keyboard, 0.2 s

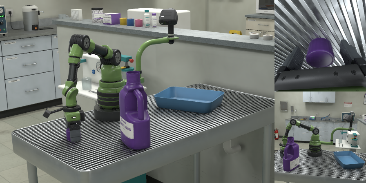R -277 630 1748, 1 100 0, -27 0 96, 94. Camera 649, -1 25 97, 100 3 0

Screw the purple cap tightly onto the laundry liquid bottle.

> x40
